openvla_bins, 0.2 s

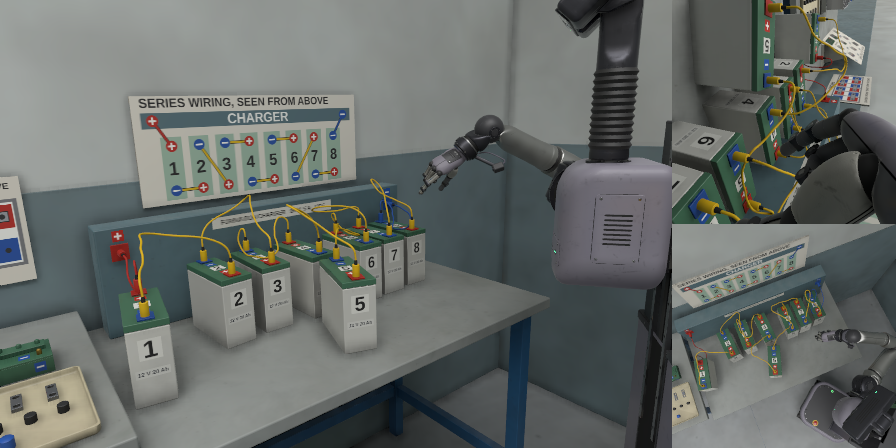R 249 -90 1219, -32 68 66, -81 16 -56, 40, tips 12 3 104, 13 76 105, 5 37 62, -9 34 55. Base. Camera 503, -4 -97 -22

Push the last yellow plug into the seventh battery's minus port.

128 128 128 128 128 128 129 128 128 128 128 128 128 128 128 128 128 128 128 128 128 128
